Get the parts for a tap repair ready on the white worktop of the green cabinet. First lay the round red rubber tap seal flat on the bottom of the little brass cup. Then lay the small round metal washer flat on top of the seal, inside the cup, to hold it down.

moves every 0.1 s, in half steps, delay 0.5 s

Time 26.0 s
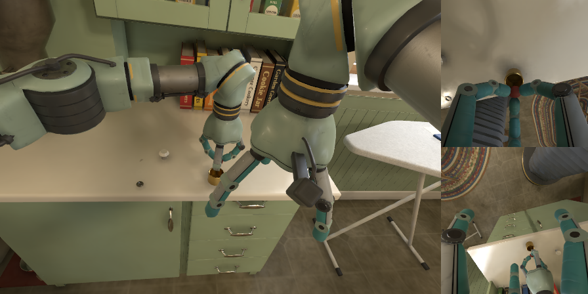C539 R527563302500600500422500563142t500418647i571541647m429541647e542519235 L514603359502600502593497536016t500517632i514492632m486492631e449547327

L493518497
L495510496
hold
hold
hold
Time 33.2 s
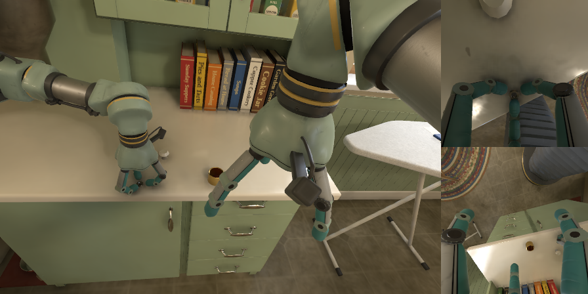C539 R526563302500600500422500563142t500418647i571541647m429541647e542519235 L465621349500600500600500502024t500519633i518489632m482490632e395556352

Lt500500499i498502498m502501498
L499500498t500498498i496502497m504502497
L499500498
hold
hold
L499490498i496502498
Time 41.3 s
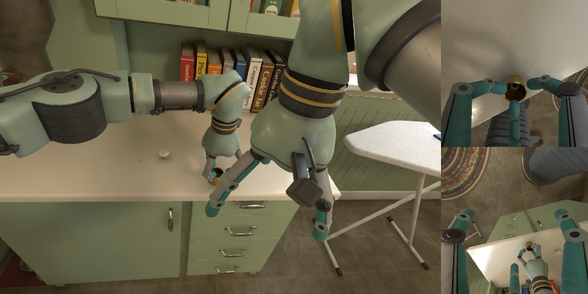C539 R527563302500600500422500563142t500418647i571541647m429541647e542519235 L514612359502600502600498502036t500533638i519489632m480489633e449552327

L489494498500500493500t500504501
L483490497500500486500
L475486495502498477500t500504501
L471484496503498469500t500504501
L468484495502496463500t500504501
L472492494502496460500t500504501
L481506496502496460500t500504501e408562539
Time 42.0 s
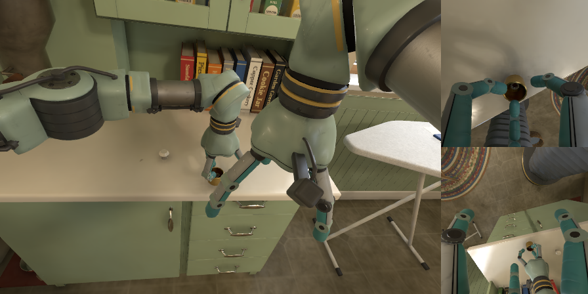C539 R527563302500600500422500563142t500418647i571541647m429541647e542519235 L514612359504600502600496502040t500539640i519489632m480489633e447552329

L491518497504498459500t500504501e420574527
L496522498501498458500t500504501
L498520497502498460500t500504500
L498516497502498463500t500504500
L501514497502498467500t500504500
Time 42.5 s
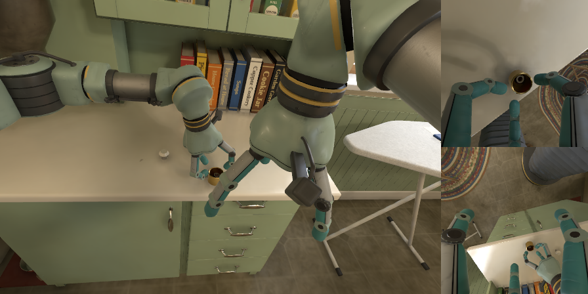C539 R526563302500600500422500563142t500418647i571541647m429541647e542519235 L509610358530595505595469504044t500545642i519489632m480489633e423554345

L502510499501498473500t500504500
L506506498502498482500t500504500
L506502498t500504500
L506500498t500504500
L503498498
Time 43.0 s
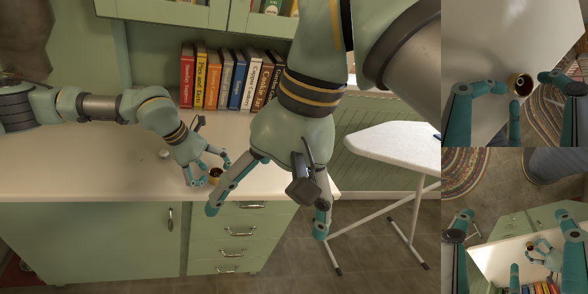C539 R527563302500600500422500563142t500418647i571541647m429541647e542519235 L509614358556583507583444504048t500551643i519489632m480489633e406570349

L505496497t500501501
L506496498
L511496498t500500501
L516498499t500501501
L523498499
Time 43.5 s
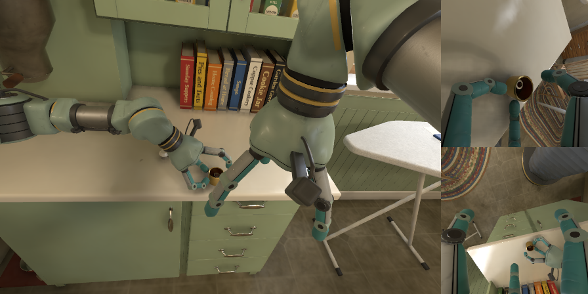C539 R527563302500600500422500563142t500418647i571541647m429541647e542519235 L511616358566574508574433505053t500558643i519489632m480489633e401577349

L532498501t500501501
L540496499t500502500
L546496501t500502500
L552496499
L555498499t500501501
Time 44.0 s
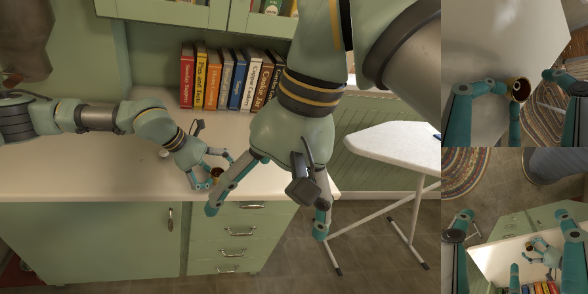C539 R526563302500600500422500563142t500418647i571541647m429541647e542519235 L513616358566574508574433505053t500559644i519489632m480489633e403577349

L556496501
L554496502t500501501
L556496501t500502500
L556498501t500502500
L556498501t500502500
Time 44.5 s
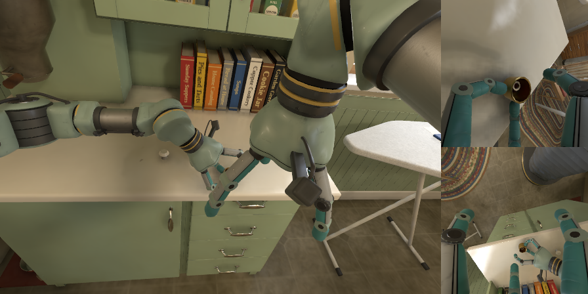C539 R527563302500600500422500563142t500418647i571541647m429541647e542519235 L524616359566575508574433505055t500562645i519489632m480489633e413576346

L554496502
L549496501
L543496500t500501500
L536496500
L529496500
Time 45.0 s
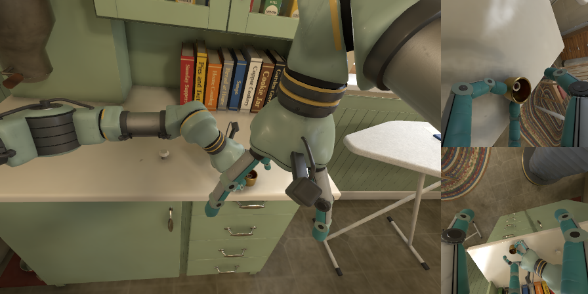C539 R527563302500600500422500563142t500418647i571541647m429541647e542519235 L538616360566575508575434505057t500564645i519489632m480489633e428575340

L521496498t500501501
L511496498
L505496497
Lt500502500
L495496496499500498500t500503500
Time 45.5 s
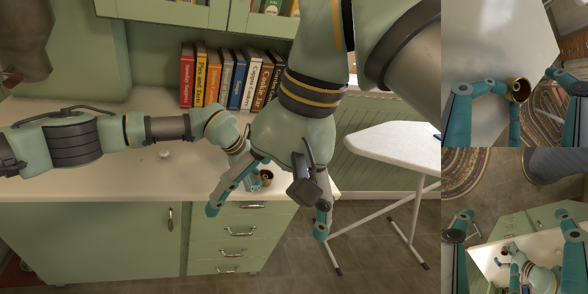C539 R527563302500600500422500563142t500418647i571541647m429541647e542519235 L549616361566575508574433505057t500565646i519489632m480489633e442572331

hold
Lt500502500
Lt500502500
Lt500502500
Lt500502500
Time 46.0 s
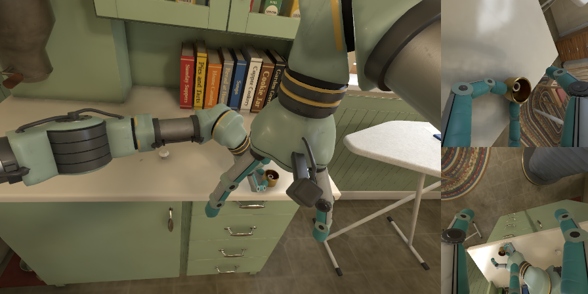C539 R527563302500600500422500563142t500418647i571541647m429541647e542519235 L552616361566574508574433504059t500567646i519489632m480489633e448570327

L492496496
Lt500501500
L491496497t500501500
L492496496t500501500
Lt500501500
L495496496
hold
L488492496
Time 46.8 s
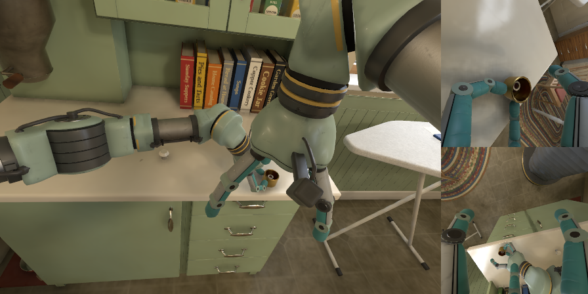C539 R527563302500600500422500563142t500418647i571541647m429541647e542519235 L552616361567574508574433505062t500571647i519489632m480489633e447570327

L478488496
L462474497
L449454496
L443432494
L448416494
L458418494
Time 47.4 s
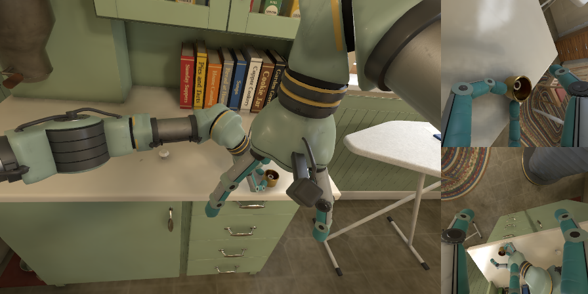C539 R527563302500600500422500563142t500418647i571541647m429541647e542519235 L551615361567574508574433505062t500573647i519489632m480489633e446571328

L468426495
L475448495
L483462497
L489478498
hold
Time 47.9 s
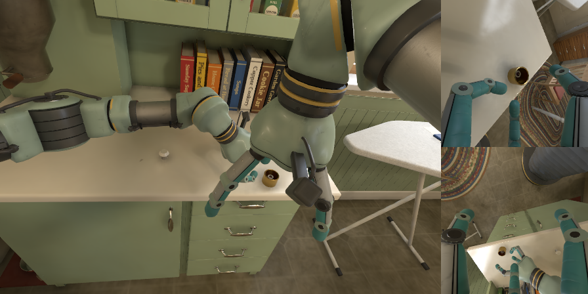C539 R527563302500600500422500563142t500418647i571541647m429541647e542519235 L541605360567574508574433505062t500573647i519489632m480489633e433567339

hold
hold
hold
hold
hold
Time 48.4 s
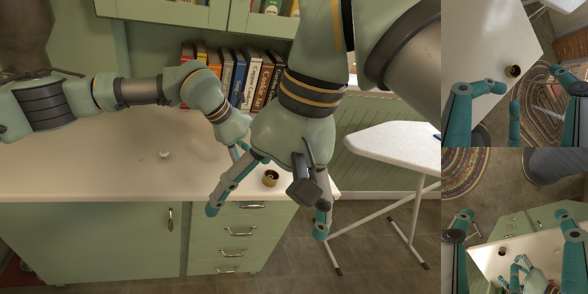C539 R527563302500600500422500563142t500418647i571541647m429541647e542519235 L536593360567574508574433505062t500573647i519489632m480489633e428561342

L501498497
hold
hold
hold
hold
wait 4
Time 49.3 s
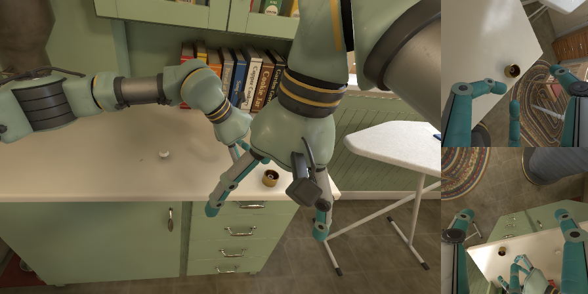C539 R527563302500600500422500563142t500418647i571541647m429541647e542519235 L536593360567574508574433505062t500573647i519489632m480489633e428561342

hold
hold
hold
hold
hold
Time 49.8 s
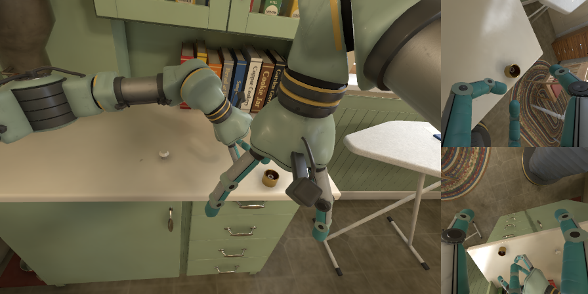C539 R527563302500600500422500563142t500418647i571541647m429541647e542519235 L536593360567574508574433505062t500573647i519489632m480489633e428561342

done
